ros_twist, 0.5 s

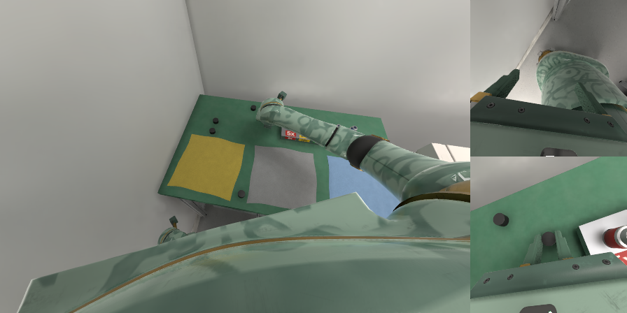R 575 -293 788, 49 -31 -82, -54 -84 0, 26. L 178 183 560, 0 1 -100, 0 -100 -1, 110. Base. Camera 130 -16 1351, 46 -12 -88, -24 -97 0

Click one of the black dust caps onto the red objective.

right_twist: {linear: {x: 0.001, y: 0.000, z: 0.087}, angular: {x: 0.00, y: 0.00, z: 0.00}}
right_gripper: {position: 0.000}
left_twist: {linear: {x: 0.000, y: 0.000, z: 0.000}, angular: {x: 0.00, y: 0.00, z: 0.00}}
left_gripper: {position: 0.110}
cmd_vel: {linear: {x: 0.000, y: 0.000}, angular: {z: 0.000}}
